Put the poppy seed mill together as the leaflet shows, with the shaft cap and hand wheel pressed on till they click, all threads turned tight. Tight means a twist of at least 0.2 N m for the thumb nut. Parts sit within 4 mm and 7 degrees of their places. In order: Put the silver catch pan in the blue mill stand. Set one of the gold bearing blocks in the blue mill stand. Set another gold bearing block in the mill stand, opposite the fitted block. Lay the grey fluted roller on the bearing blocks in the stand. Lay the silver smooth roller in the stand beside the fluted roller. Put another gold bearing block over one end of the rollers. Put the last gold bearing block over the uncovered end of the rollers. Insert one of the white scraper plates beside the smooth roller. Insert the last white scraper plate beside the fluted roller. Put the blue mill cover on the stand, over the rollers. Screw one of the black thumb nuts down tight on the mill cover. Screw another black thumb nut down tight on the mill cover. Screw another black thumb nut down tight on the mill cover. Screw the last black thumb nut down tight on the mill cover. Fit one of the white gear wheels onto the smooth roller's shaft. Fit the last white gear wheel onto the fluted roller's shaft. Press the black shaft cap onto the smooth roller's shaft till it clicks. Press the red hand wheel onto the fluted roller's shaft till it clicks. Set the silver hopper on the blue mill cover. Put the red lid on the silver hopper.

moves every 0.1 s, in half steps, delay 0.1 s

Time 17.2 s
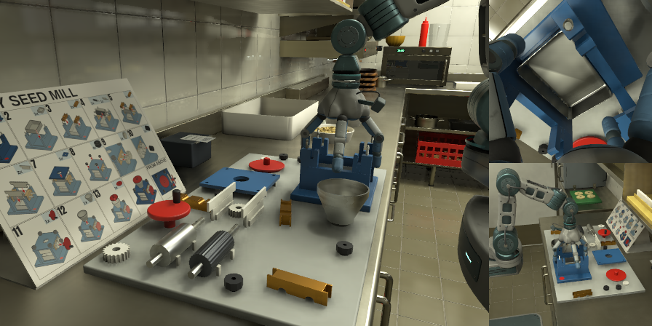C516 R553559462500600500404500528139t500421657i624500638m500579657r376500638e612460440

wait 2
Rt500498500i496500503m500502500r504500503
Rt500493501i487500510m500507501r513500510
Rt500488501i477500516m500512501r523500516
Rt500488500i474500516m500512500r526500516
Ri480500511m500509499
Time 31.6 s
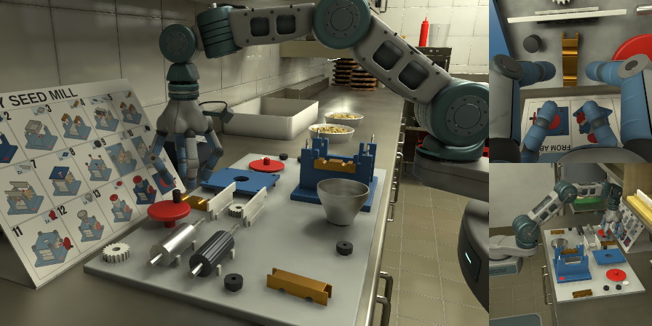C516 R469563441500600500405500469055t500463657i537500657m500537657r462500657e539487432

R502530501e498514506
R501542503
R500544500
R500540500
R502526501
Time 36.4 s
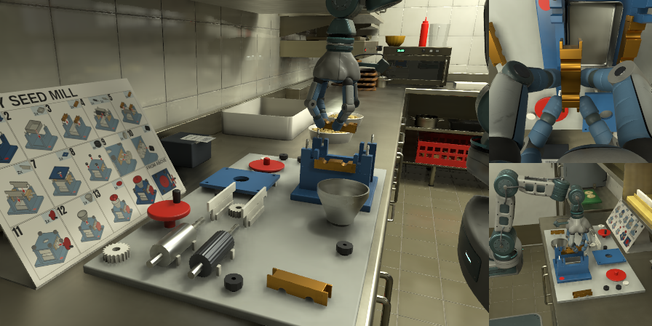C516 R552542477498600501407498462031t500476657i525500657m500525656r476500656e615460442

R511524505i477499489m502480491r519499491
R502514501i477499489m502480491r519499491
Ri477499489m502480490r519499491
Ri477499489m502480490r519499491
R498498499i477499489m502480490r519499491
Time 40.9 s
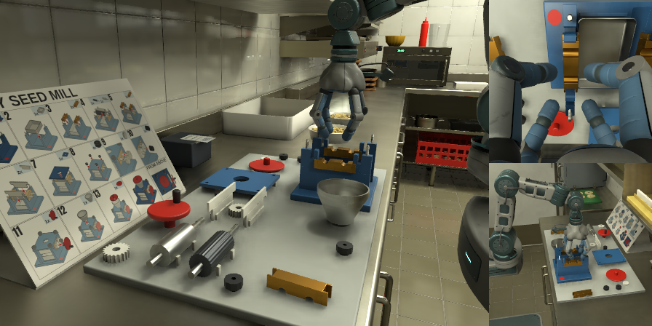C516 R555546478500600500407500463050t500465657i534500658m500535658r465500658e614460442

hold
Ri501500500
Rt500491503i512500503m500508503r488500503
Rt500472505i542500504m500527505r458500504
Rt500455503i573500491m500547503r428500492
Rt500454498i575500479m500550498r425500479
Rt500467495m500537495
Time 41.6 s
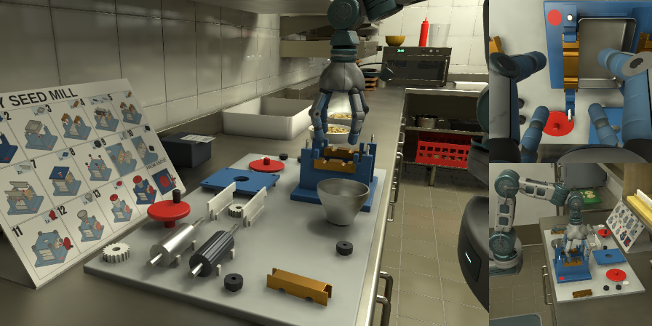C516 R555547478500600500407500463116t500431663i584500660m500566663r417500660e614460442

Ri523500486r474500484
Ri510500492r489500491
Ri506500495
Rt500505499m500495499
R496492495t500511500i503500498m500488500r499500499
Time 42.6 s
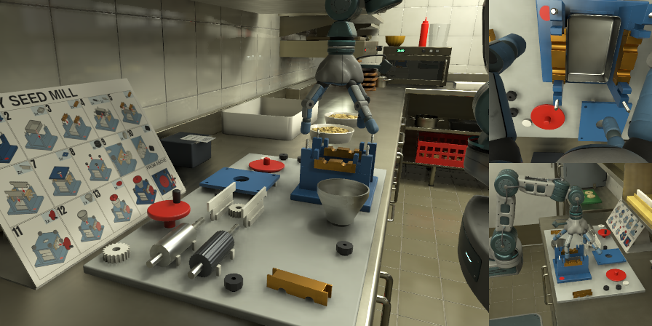C516 R549541470500600500410500457132t500425658i624500638m500577658r376500638e612460440

R435496412500480500500t500511500m500488500
R433506409498478499500t500511500m500489500
R433514409498476499500t500504500m500490500
R433518409500478500500t500504500m500496500
R433518409499478502500m500496500
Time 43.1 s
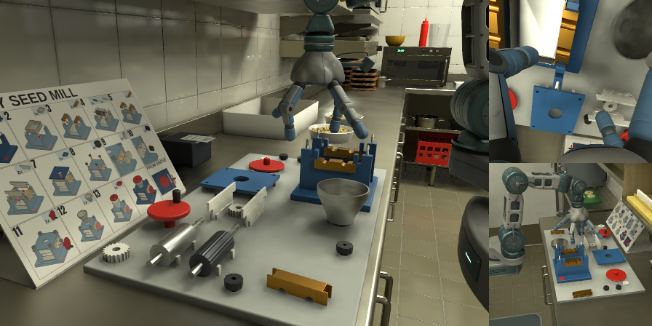C516 R533541449501600500419501442105t500439658i624500638m500563658r376500638e602460437

R433518409499478502500t500505500i499500501m500495500r501500500e439514484
R434520411499478502500t500501500i499500500m500498500r500500499
R436524411499478502500t500506499i499500501m500491499r502500501
R435524410499478502500t500499500i500500499m500501500r499500499
R435524410500478500500m500501500r500500501
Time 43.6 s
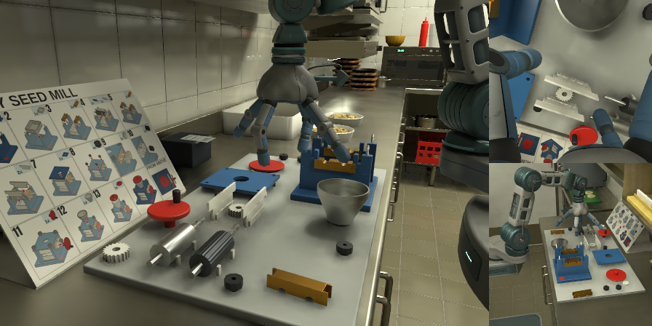C516 R514547423500600500434500425092t500444657i624500638m500556657r377500638e581464430

R434524411500478500500t500497500r499500499
R434524411499478502500
R435524410499480502500
R436522411499480502500
R441522418499480502500
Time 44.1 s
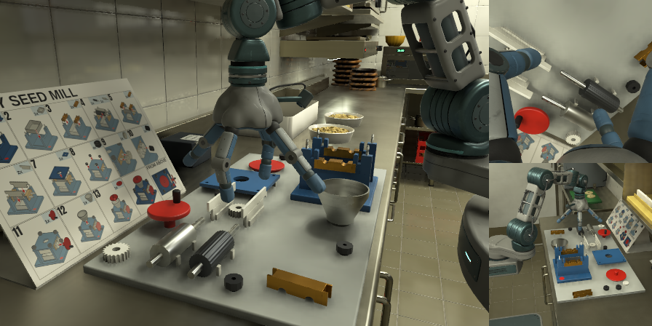C516 R496553399501600500450501414097t500442657i624500638m500558658r376500638e561471417

R449518431499484502500
R466512454499488502500
R478508471
R490504486501498503500
R498500496
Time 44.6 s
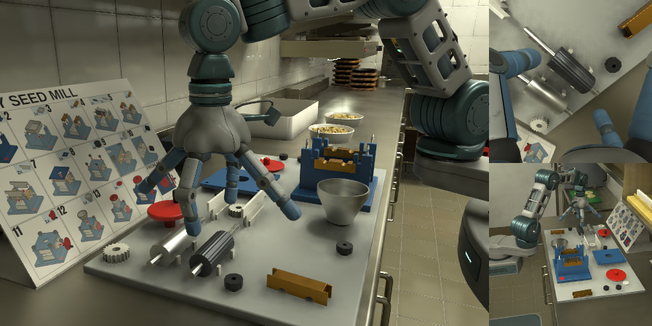C516 R486557385501600500460500408097t500442657i624500638m500558658r376500638e551476409

hold
hold
R502508501
R502516501
R502530501500498500500
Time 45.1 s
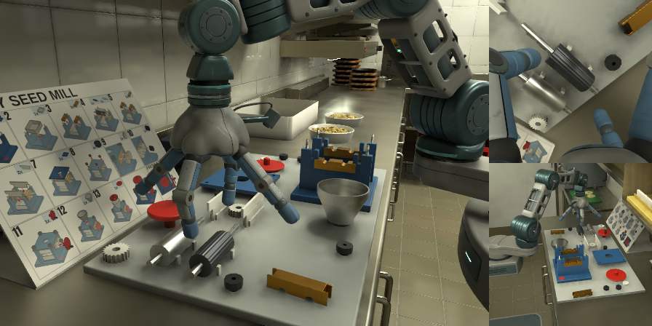C516 R486558385500600500460500408097t500442657i624500638m500558658r376500638e552476409

R500542500
R500546500e493520500
R500540500
R501526503
R502514501
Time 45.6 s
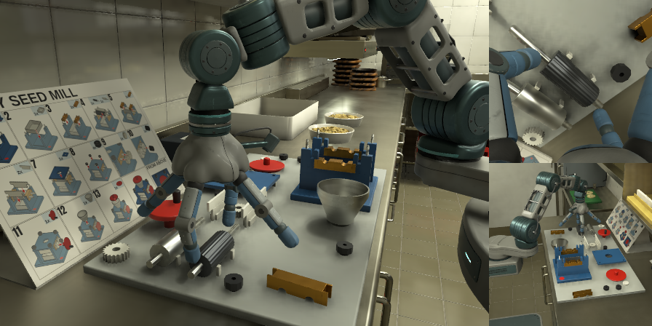C516 R486567385500600500461500408097t500442657i624500638m500558658r376500638e550479409

R500506500
R500502500
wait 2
Rt500505500m500495500
hold
Rt500505500
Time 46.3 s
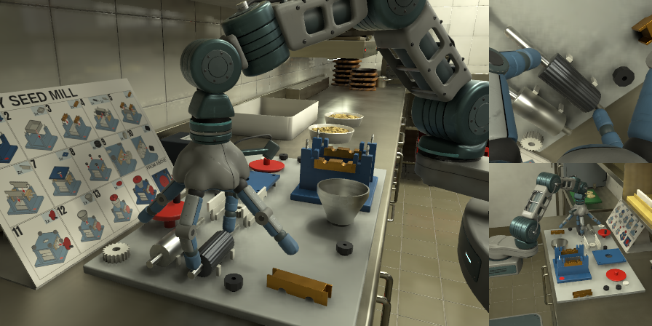C516 R486569385500600500461500408096t500442657i624500638m500558658r376500638e550480409

Rt500505500m500495500
Rt500505500m500495500
Rt500505500m500495500
Rt500505500m500495500
Rt500501500m500495500
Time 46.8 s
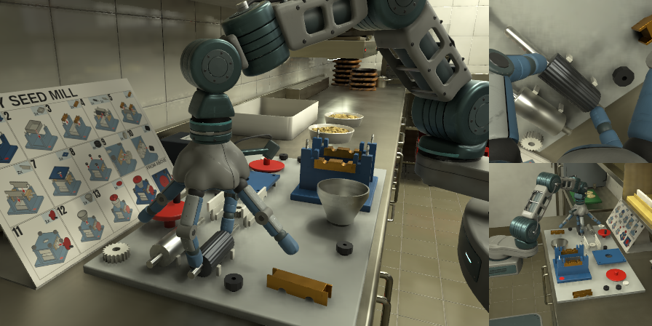C516 R486569385500600500461500408081t500451657i624500638m500551658r376500638e550480409

Rt500499500m500495500
Rt500504499m500495499
Rt500511498i497500503m500486497r503500503
Rt500517496i493500506m500478494r507500506
Rt500517496i493500506m500476494r507500506
R500496500t500517496i493500506m500475493r507500506
R500488500i493500505r507500505
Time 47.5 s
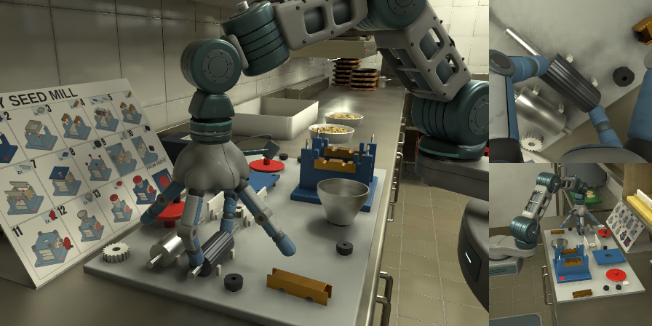C516 R486569385500600500461500408076t500453657i618500643m500548657r382500643e550480409

R502470504i493500505r507500505
R509450508i493500505r507500505
R522438521i493500505r507500505
R535434537i493500505r507500505
R549442556
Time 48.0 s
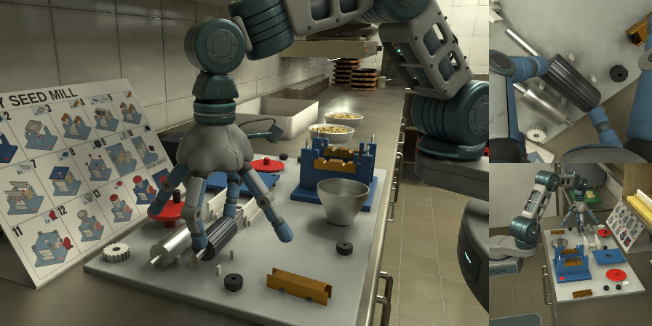C516 R489560388500600500461500408076t500454657i609500650m500549657r391500650e556474413

R563454568i499500501r501500501
R571464575i503500498r497500498
R572464576
R572466576
R571466578
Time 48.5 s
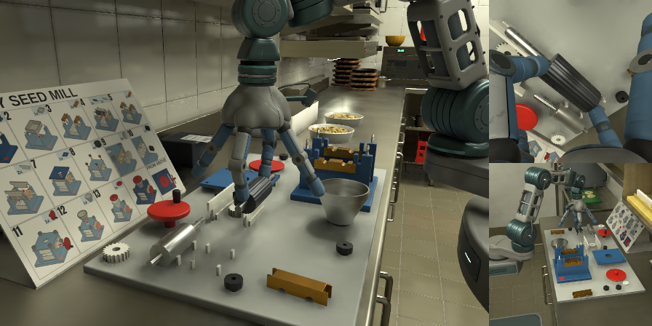C516 R504551405499600500461500408076t500453657i607500651m500549657r392500651e572467423

R571466578
R571466578
R572468576
R571472578
R573476579
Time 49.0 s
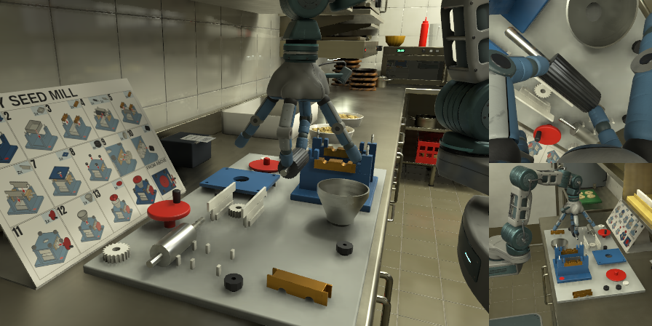C516 R524543425499600500461500408076t500453657i609500651m500549657r391500651e594461432

R573482579
R575486580
R573490579
R573494579
R569496574
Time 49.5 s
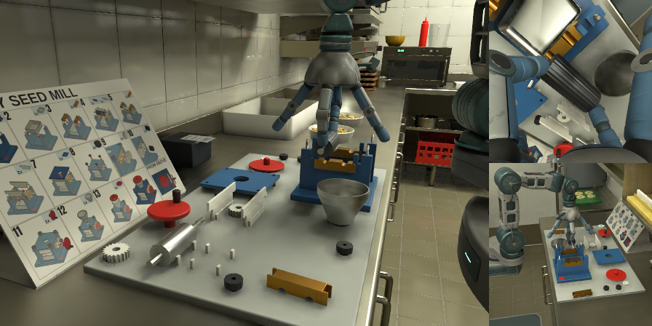C516 R545540448499600500461499408076t500454657i609500651m500549657r391500651e617459436

R559500563
R545504548
R528504530
R515502514
R505500503
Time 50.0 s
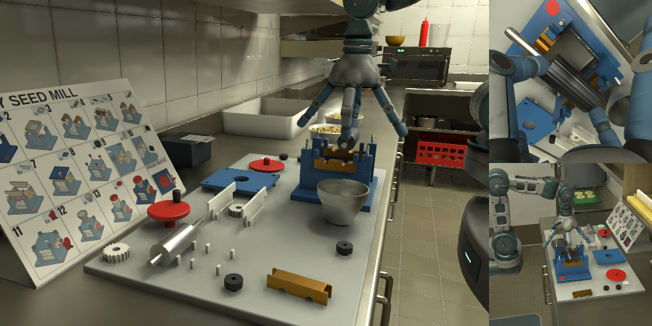C516 R558542462499600500461500408076t500453657i609500651m500548657r391500651e623459436

hold
R500494500
R500494500
hold
R500500500
R500506500
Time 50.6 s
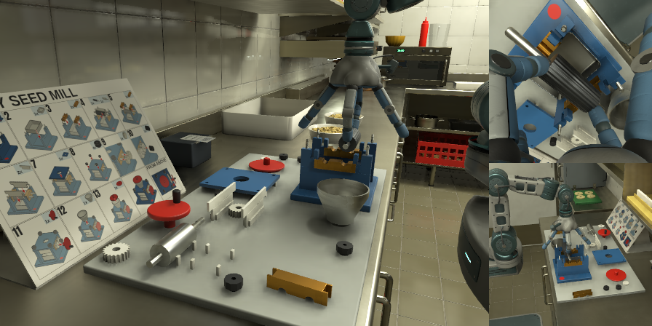C516 R558542462500600500461500408076t500454657i609500651m500549657r391500651e623459436

R501516498
R501524498
R501528498
R500524500
R500516500
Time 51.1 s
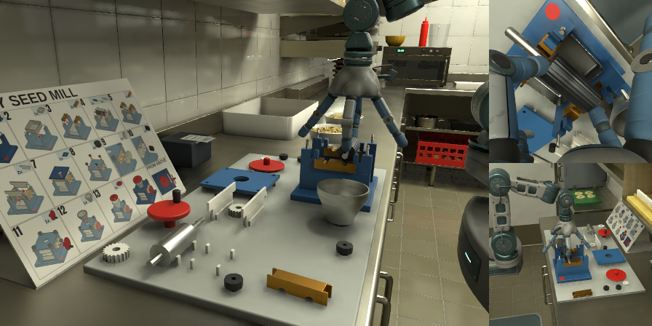C516 R558549462500600500461500408076t500454657i609500651m500549657r391500651e621459437

R500506500
hold
hold
hold
R501500498t500508498m500487497
Rt500499500m500499500
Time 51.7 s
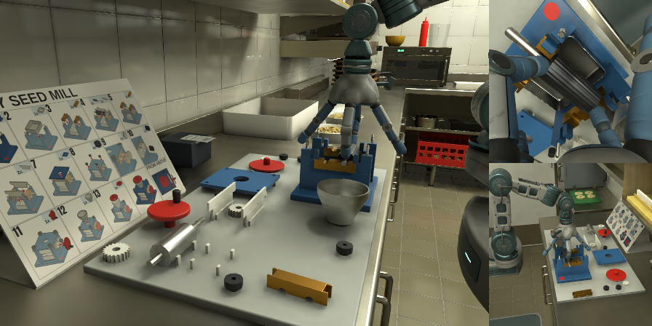C516 R558552462500600500461500408076t500453657i609500651m500549657r391500651e620459437

Rt500498500m500502500
Rt500496500m500504500
Rt500491500i504500497m500509500r496500497
Rt500490500i507500495r493500495
Rt500494500m500505500
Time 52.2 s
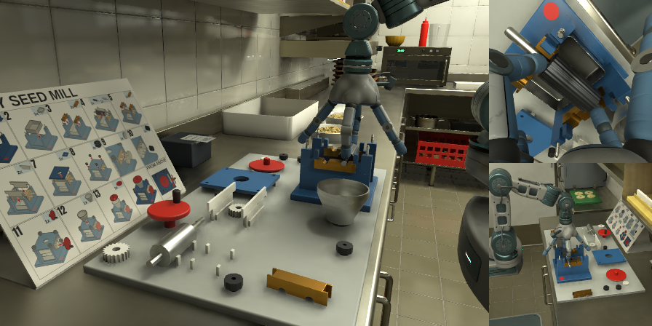C516 R558552462500600500461500408085t500448657i609500650m500553658r391500650e620459437

Ri506500495r494500495
R500498500i506500495r494500495
R500494500i507500494r493500494
R500488500i507500494r493500494
R502482501
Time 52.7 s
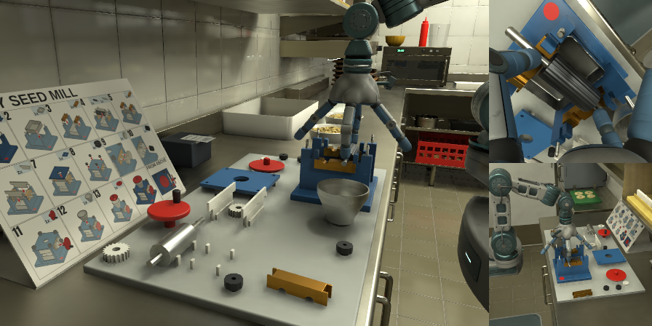C516 R558551462500600500461500408097t500442657i620500642m500558658r380500642e621459437

R500480500i503500497r497500497
R500482500
R499488502i501500499
hold
R500498500
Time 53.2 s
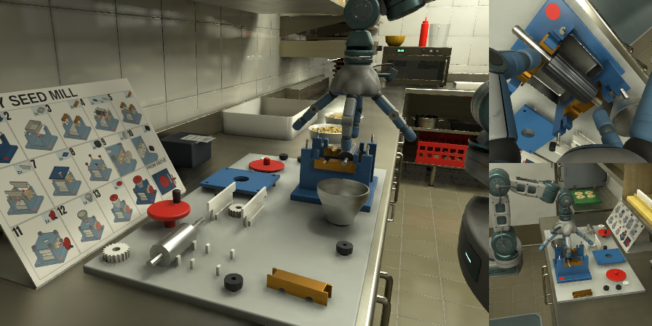C516 R558547462500600500461500408097t500442657i624500638m500558658r376500638e622459437

hold
hold
R494496494t500499500m500501500
R484492487
R467488474
R450486460
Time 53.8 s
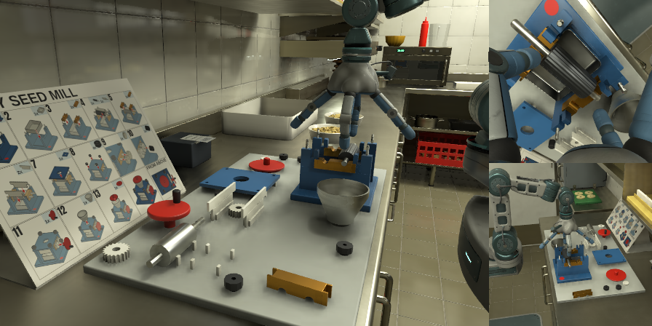C516 R555545459500600500461500408098t500441657i624500638m500558658r376500638e620459437

R432486446
R420486436e439506506
R415490433
R418494432
R416500431
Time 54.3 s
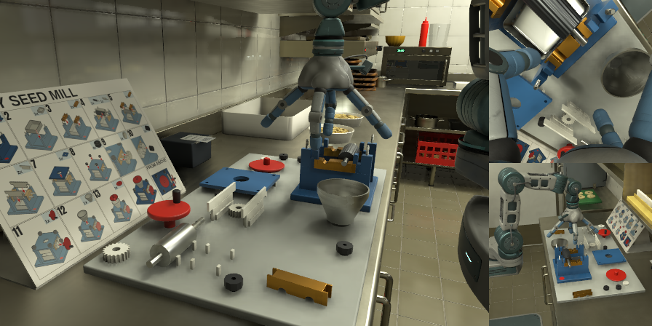C516 R534542443500600500461501408098t500441657i624500638m500558658r376500638e604460437

R416508431
R417514434
R417520434
R415522433
R418522432
